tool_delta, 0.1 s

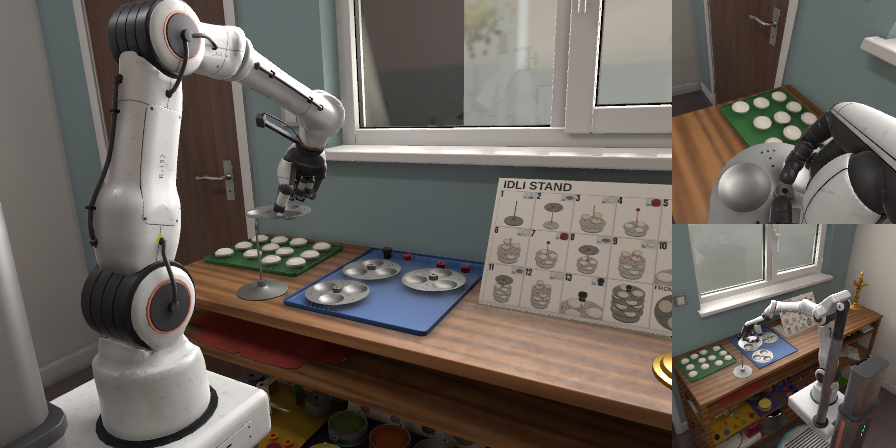R -156 278 1205, -38 92 -2, -2 1 100, 6, tips 24 46 154, 27 83 157, 9 64 89, -14 61 79, -31 60 72. Base. Camera 1312, -1 25 97, 100 6 0

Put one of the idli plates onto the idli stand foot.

R537522518495500511494t502514494i502486493m500500500r500500500l501500500 B500500500
